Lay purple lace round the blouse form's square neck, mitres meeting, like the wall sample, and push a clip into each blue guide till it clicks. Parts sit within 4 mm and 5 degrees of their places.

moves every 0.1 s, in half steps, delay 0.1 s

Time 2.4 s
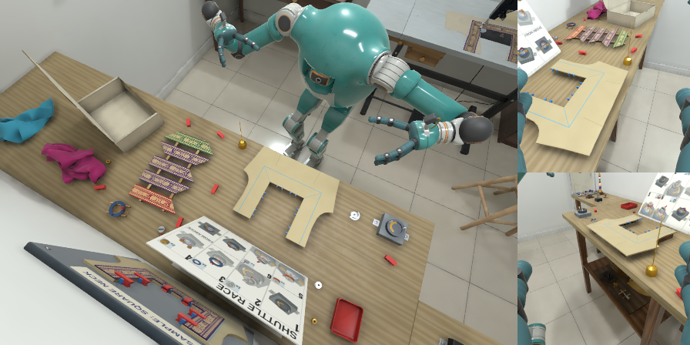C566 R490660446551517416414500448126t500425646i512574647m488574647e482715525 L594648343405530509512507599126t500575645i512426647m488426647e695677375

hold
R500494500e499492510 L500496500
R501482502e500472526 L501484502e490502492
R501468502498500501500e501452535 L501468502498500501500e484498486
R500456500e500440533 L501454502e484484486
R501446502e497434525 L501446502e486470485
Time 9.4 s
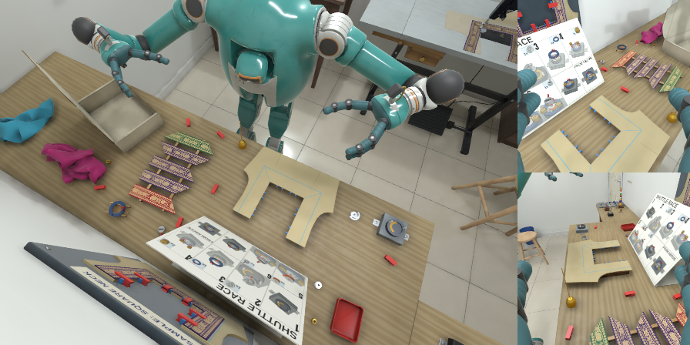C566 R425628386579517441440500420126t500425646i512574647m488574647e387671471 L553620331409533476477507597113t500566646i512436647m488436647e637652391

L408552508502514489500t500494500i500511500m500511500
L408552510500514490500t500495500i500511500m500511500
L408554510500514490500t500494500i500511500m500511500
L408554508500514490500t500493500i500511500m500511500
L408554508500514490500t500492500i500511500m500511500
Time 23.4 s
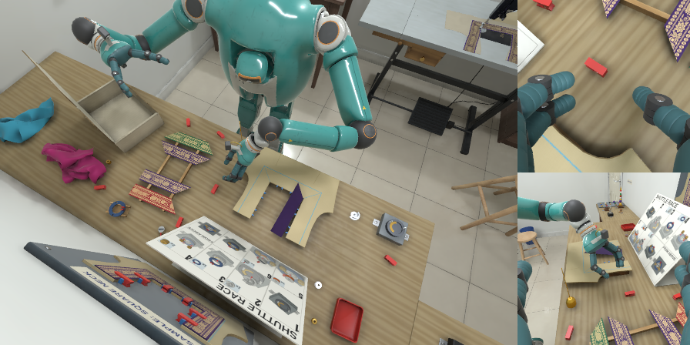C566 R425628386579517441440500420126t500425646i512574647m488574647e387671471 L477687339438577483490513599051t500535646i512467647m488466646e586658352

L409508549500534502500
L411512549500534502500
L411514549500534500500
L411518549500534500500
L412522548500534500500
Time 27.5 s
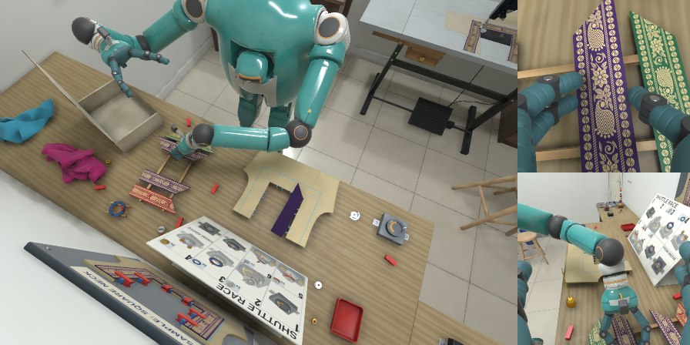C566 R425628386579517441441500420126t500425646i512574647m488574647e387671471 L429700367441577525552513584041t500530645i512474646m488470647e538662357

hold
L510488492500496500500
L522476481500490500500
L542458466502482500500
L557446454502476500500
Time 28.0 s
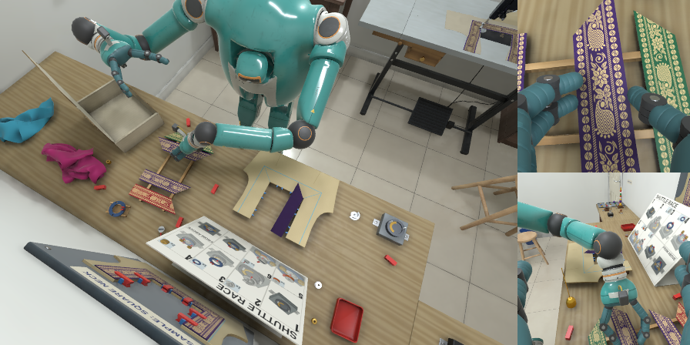C566 R425628386579517441441500420126t500425646i512574647m488574647e387671471 L432696364440577522548513587041t500530645i512474646m488470647e541661355

L567444444502472500500
L571448441504470499500e572474476
L574454438504470499500
L576458436504470499500
L580466435504470499500
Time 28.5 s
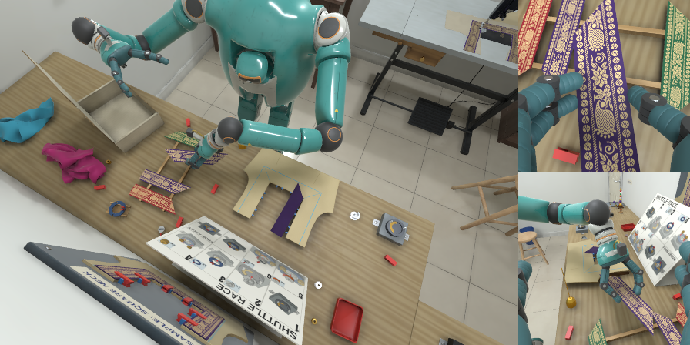C566 R425628386579517441441500420126t500425646i512574647m488574647e387671471 L451682348436577507522510597041t500530645i512474646m488470647e560655348

L582470435504472499500
L581476433504472499500
L581480433502470500500
L581484433502470500500
L581486433502472500500e568478509
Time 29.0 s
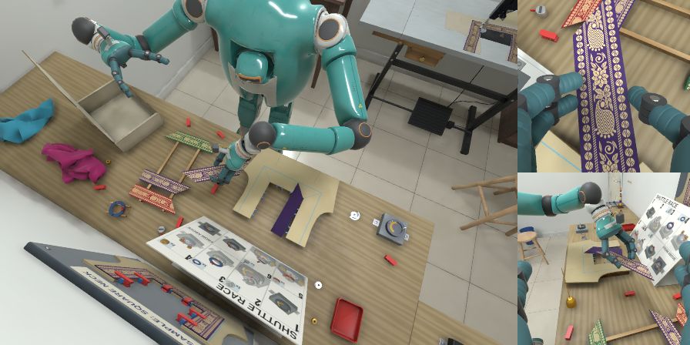C566 R425628386579517441441500420126t500425646i512574647m488574647e387671471 L474675329437577491495507600041t500530645i512474646m488470647e580651348

L583488430502472502500
L583486430502472502500
L583488432504470499500
L581488433502470500500
L581490433502472502500
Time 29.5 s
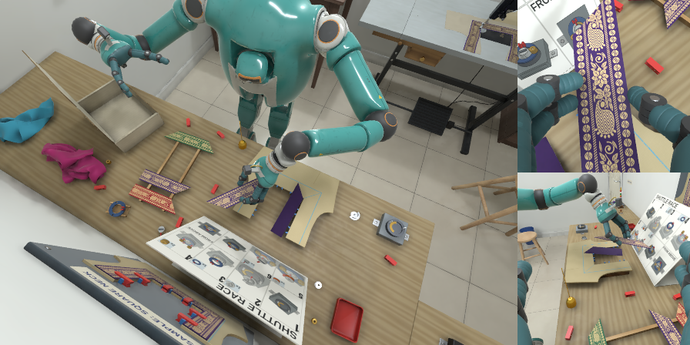C566 R425628386579517441441499420126t500425646i512574647m488574647e387671471 L496672310441577476468504594041t500530645i512474646m488470647e597646352

L583492430502472502500
L583492430502470502500
L581494433502470502500
L579496433502472502500e527482512
L574498438500474502500e521482510
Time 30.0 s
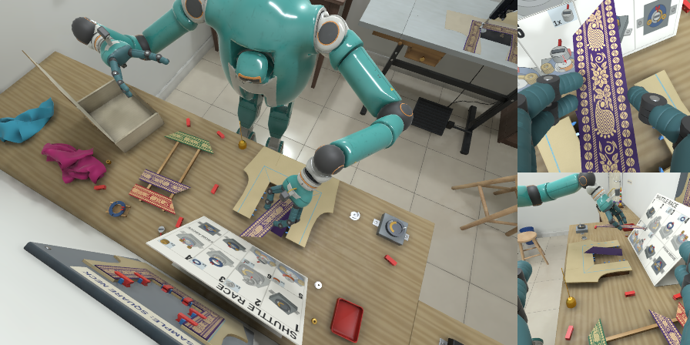C566 R425628386579517441440500420126t500425646i512574647m488574647e387671471 L519669291447577463443501582041t500530645i512474646m488470647e607642356

L557500452500480500500
L538500467500486500500
L517502484
hold
L500500500
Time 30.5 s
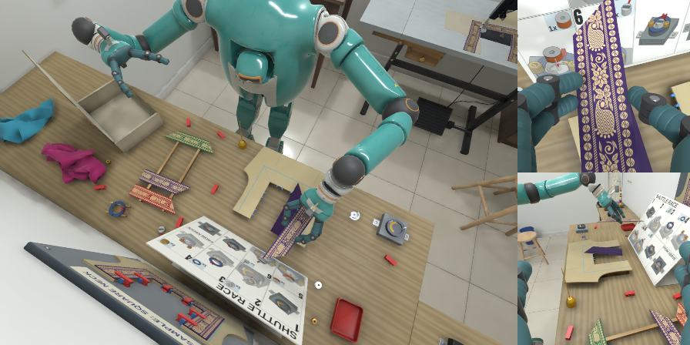C566 R425628386579517441440500420126t500425646i512574647m488574647e387671471 L530669281452577457433500574041t500530645i512474646m488470647e610640358

hold
hold
B498503497
B496508492
B493514486
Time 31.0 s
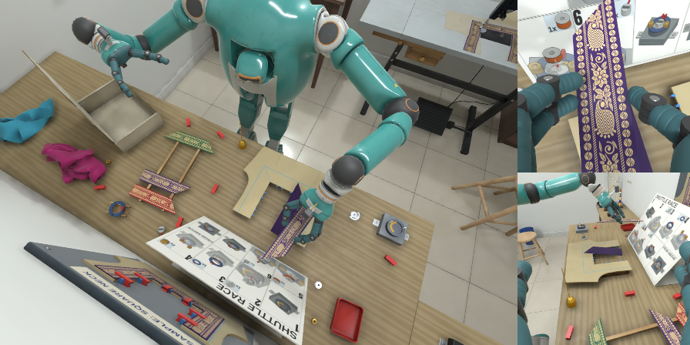C566 R425628386579517441440500420126t500425646i512574647m488574647e388671472 L530669281452577457433500575041t500530645i512474646m488470647e610640358

L504500501 B490519480
B488524475
B486528471
B485532468
L502500499 B484534466
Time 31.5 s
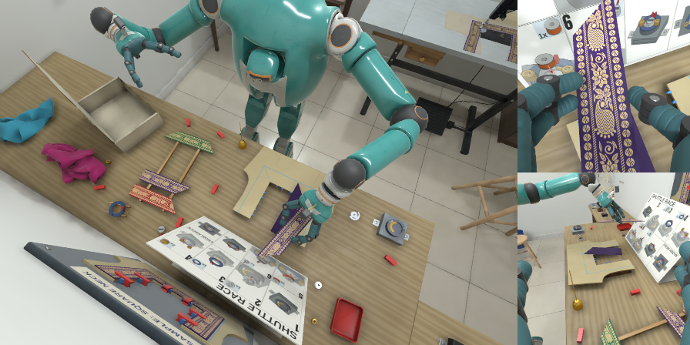C566 R433628395573517434433500426126t500425646i512574647m488574647e401671482 L528669281449577461440500580041t500530645i512474646m488470647e615640351

B483535464
B482536463
B482536462
B483535464
B484533466
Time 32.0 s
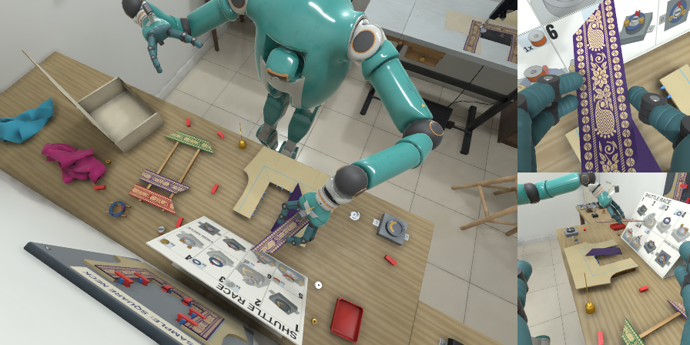C566 R447628408563517424423499436126t500425646i512574647m488574647e428671498 L526669281444577469452500588041t500530645i512474646m488470647e621640339

B486531469
B487527473
B489522477
B492517482
B494512488
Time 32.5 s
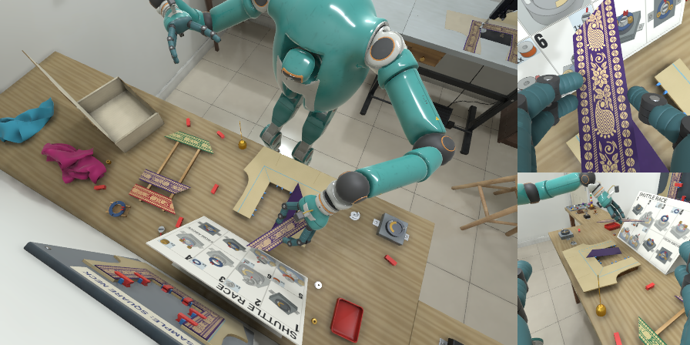C566 R459628415555517418417499444126t500425646i512574647m488574647e451671508 L524669281441576475462500592041t500530645i512474646m488470647e625640328

B497506494
hold
hold
hold
hold
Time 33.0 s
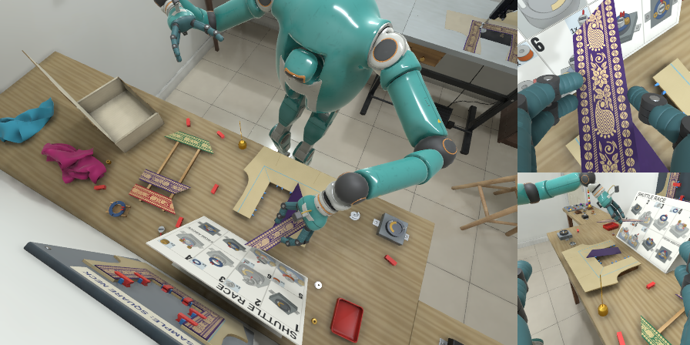C566 R460628416554517417416500445126t500425646i512574647m488574647e455671510 L523669281440577476463500593041t500530645i512474646m488470647e625640325

hold
R510500486503504501500t500508500i500492500m500492500
R521500470507508503500t500512500i500488500m500488500
R538500449510512505500t500511500i500489500m500489500
R554502429515516505500t500509499i500490499m500490499
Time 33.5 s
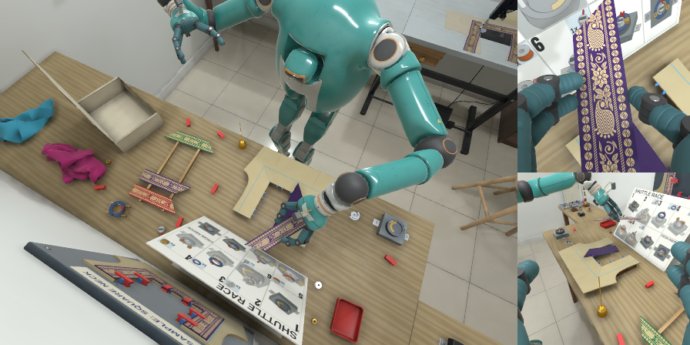C566 R464628411550521416414500449113t500434646i512564647m488564647e454670509 L523669281440577476463500593041t500530645i512474646m488470647e625640325

R561510417517518504500t500507500i500489500m500489500
R562520416517520504500t500506500i500489500m500489500e467456457
R561526417518522502500t500506500i500488500m500488500e469458441
R561530417518522502500t500507500i500489500m500489500e471462423
R561536417518520502500t500507500i500489500m500489500e480474403
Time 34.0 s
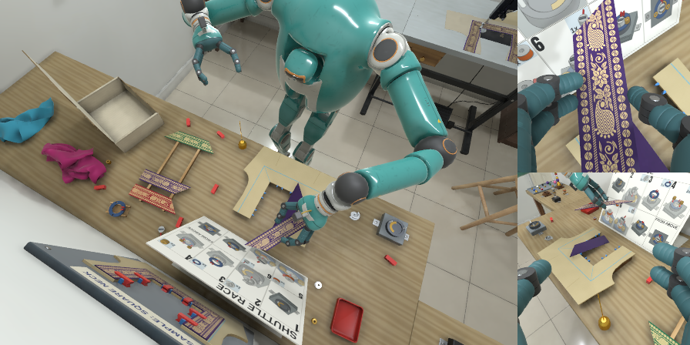C566 R480633389534536413406504465087t500444646i512549647m488549647e446659500 L523669281440577476463500593041t500530645i512474646m488470647e625640325

R561542417519520500500t500508500i500488500m500488500
R559542419519520500500t500508500i500490500m500490500
R559544421519520500500t500509500i500495500m500495500
R559546421519520500500t500509500i500496500m500496500
R557546422518520498500t500509500
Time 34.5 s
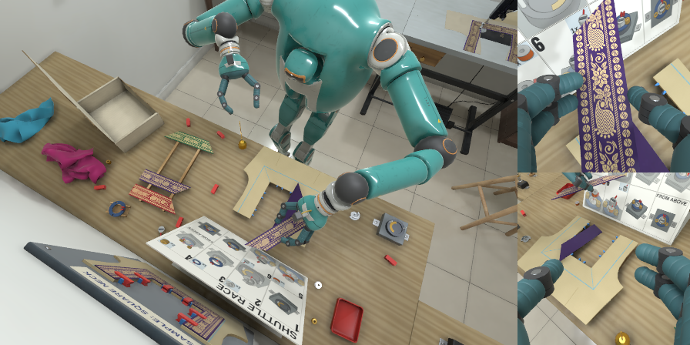C566 R495645367518551416402508484063t500456646i512536647m488536647e445655469 L523669281440577476463500593041t500530645i512474646m488470647e625640325

R557546422517520496500t500501500i500497500m500497500
R555548423518520495500t500509498i500491498m500491498
R555552423518520495500t500502500i500498500m500498500
R554554425518520495500t500510498i500494499m500494499
R553556427517520494500t500500501i500504501m500504501e567498423
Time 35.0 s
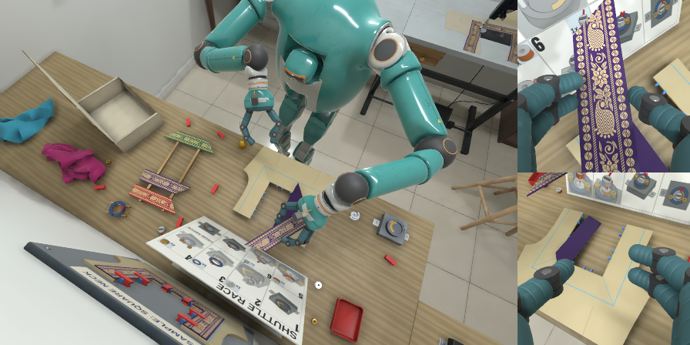C566 R510659346505564424401513505048t500465645i512530646m488530646e459656440 L523669281440577476463500593041t500530645i512474646m488470647e625640325

R553558427516520492500e570498431
R551562428516520492500t500497501e574502438
R549564432516520492500e577502445
R546568434513520491500e579502453
R545570437512518490500e581502459
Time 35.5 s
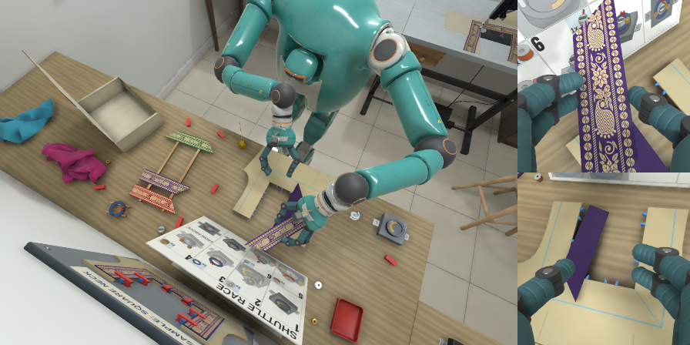C566 R524676327496576435405518526051t500465646i512533647m488533647e479656421 L523669281440577476463500593041t500530645i512474646m488470647e625640325

R543572441514518489500e581500464
R536570445512518490500e579496468
R528554458508514490500
R518534472505508492500
R507518488
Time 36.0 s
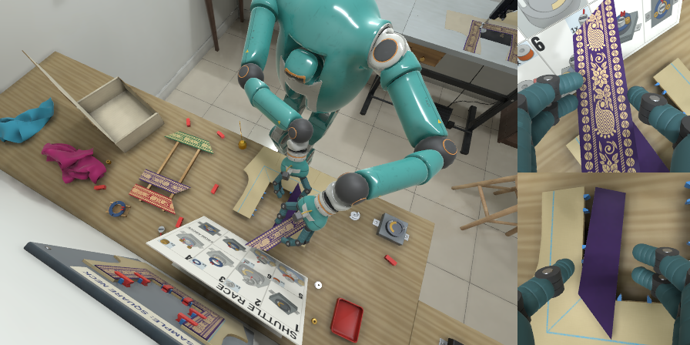C566 R534693313494583444412522542051t500465646i512533647m488533647e500655411 L523669281440577476463500593041t500530645i512474646m488470647e625640325

R501506497
hold
hold
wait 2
R504512499501500502500
R508524497
